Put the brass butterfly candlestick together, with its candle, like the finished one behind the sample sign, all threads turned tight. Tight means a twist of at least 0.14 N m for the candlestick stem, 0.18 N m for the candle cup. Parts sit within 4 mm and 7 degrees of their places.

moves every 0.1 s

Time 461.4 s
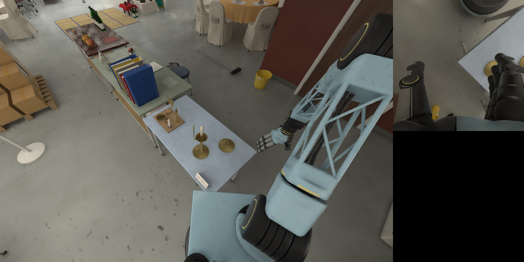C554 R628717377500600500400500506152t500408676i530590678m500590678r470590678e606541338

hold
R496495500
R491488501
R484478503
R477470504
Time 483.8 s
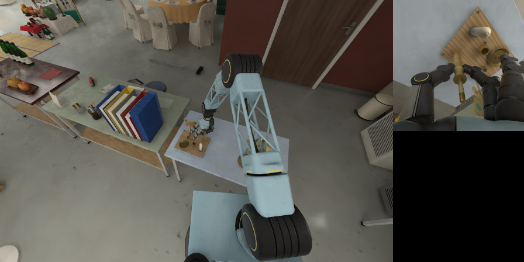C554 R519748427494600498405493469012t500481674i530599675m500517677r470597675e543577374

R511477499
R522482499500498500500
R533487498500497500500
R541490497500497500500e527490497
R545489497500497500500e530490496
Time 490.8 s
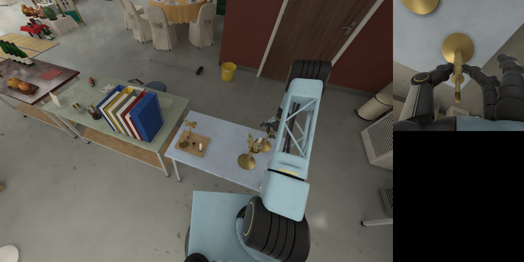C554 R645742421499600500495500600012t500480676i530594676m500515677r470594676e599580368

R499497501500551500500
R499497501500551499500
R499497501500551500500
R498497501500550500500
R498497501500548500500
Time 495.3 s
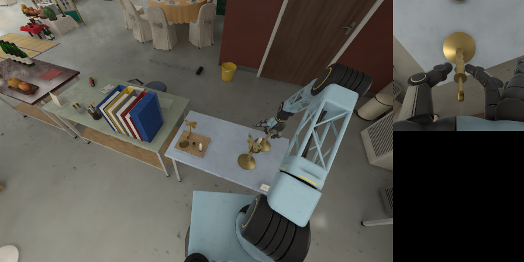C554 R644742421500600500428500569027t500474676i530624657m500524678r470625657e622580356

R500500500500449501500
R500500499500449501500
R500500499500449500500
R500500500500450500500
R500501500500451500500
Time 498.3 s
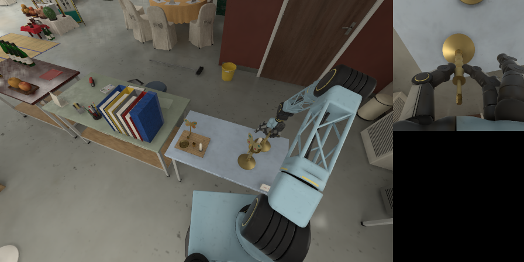C554 R643743421499600500428499570012t500482675i530594676m500517677r470595676e624580355

R502499503500552499500
R503499502500552499500t500516493m500473487
R503499502501552499500t500515494m500474488
R503499502501552499500
R504499501500552500500
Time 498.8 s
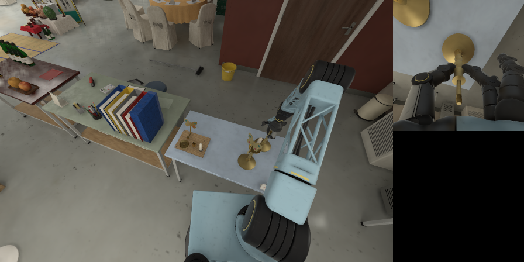C554 R643743421499600500517500599012t500482675i530594676m500517677r470595676e612579362

R504499501500552500500
R504499500500552499500t500515494m500475489
R503499500500552499500
R503499499500553499500t500514494m500477490
R503499499500553499500
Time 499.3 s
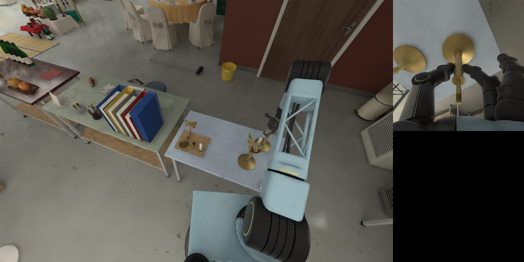C554 R644743421500600500591500541012t500481675i530594676m500517677r470595676e600580368

R503499498500552500500t500513494m500478490
R502499498501552500500
R502499498500551499500
R501498498500550499500
R500498498500549500500
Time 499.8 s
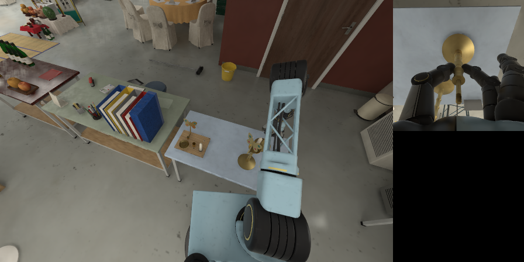C554 R644743421500600500586500450012t500481675i530594676m500517677r470595676e588584373

R500498499500548500500t500515494m500477490
R499498499500548500500
R499498499500548500500
R498498500500547500500e473514509
R498498500500546500500
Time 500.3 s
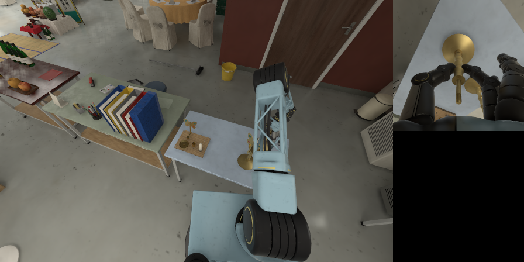C554 R644743421500600499523499403012t500481675i530594676m500517678r470595676e576591378

R498498501501543500500t500511495m500482492
R498498501501533500500t500504498m500493497e485508504
R498498501500520500500t500499500m500499500
R498498502500503500500t500499500m500500499
R498498502500487500500t500499500m500500499
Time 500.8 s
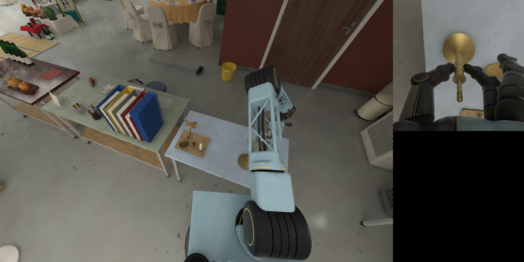C554 R645743421500600499478499402017t500480675i530594676m500520678r470595676e570595380

R499499500500471500500t500499500m500499499e523482492
R500500500500459500500t500497500m500500499e533476488
R502499500500454500500t500494500i500509496m500504500r500509496
R500500500500453500500i500517491m500505500r500517491
R499500500500453500500i500517491m500504500r500517491
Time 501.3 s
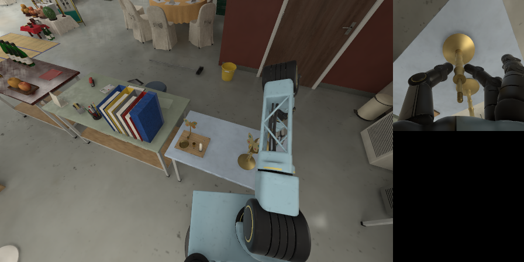C554 R644743421501600500554500416026t500475675i530606671m500524678r470606671e582587376

R500499499500452500500i500516489m500502500r500516489
R501500499500451500500i500514489r500514489
R500500500499450500500t500499501i500511491r500511491
R499500499499449500500i500508494
R500500499500449501500r500504497
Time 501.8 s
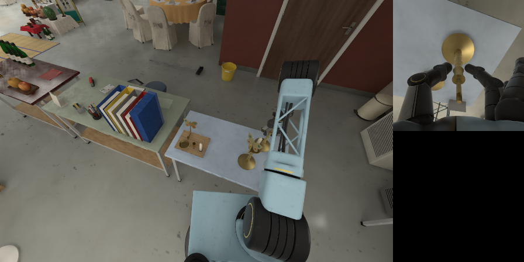C554 R644743421501600500599499485028t500473676i530623658m500525678r470623658e594582371

R501500499500449501500
R501500499500449500500
R500500500500449500500
R500500499499450500500
R500500499499450500500
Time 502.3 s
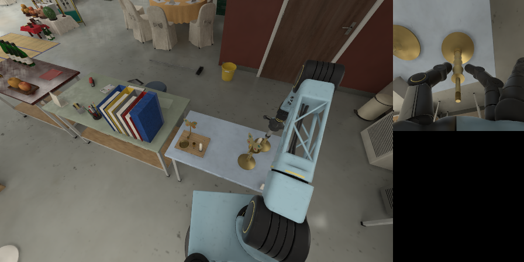C554 R644743421500600500561500579029t500473676i530624657m500525678r470625657e607579365

R500500500499449500500
R500500500500449501500
R500500499500449501500
R501500499500449500500
R500500500499449500500
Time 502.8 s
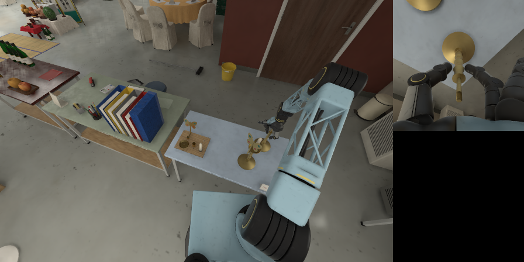C554 R644743421500600500469500595029t500473676i530624657m500525678r470625657e619579358

R500500500499449500500
R500500500500449500500
R500500499500449501500
R500500499499449501500
R501500500500450500500
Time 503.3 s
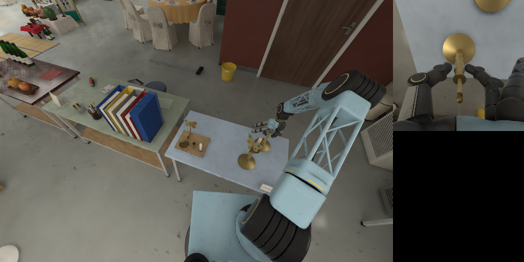C554 R644743421500600499404500527029t500473676i530624657m500525678r470625657e631582351

R500501500500451500500
R499501500500451500500
R500500500500451500500
R500500500500456500500t500503500m500499501
R500500500500470500500t500506500m500496501
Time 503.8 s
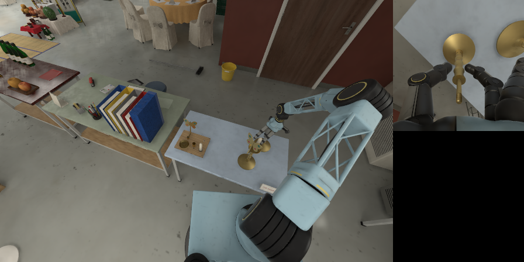C554 R644743421500600500417500444027t500474676i530624657m500525678r470625657e640587345

R500501500500483500500m500496500
R499500500500493500500t500506500m500494500
Rt500502499m500497499
R500499500t500509497i500498501m500486495r500498502
Rt500517493i500495504m500475489r500494505
